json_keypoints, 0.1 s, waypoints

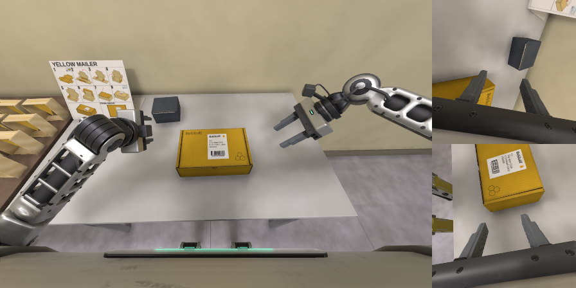R 412 -213 168, -2 61 -79, 100 4 0, 60. L 438 227 168, 69 2 -72, 72 2 69, 60. Base. Head 0 54. Camera 113 0 539, 58 0 -81, 0 -100 0
{"right": {"points": [414.5, -286.8, 262.6, 372.0, -214.6, 167.8, 451.9, -211.6, 168.1]}, "left": {"points": [354.9, 223.7, 254.8, 466.8, 227.5, 196.0, 409.4, 225.7, 140.8]}, "base": [0.0, 0.0, 0.000], "head": [-0.002, 0.948]}

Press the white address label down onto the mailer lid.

{"right": {"points": [415.3, -294.3, 263.7, 372.6, -222.1, 169.0, 452.5, -219.0, 169.1]}, "left": {"points": [354.5, 223.0, 254.0, 466.7, 227.3, 196.0, 409.7, 225.3, 140.3]}, "base": [0.1, 0.0, 0.000], "head": [-0.012, 0.938]}
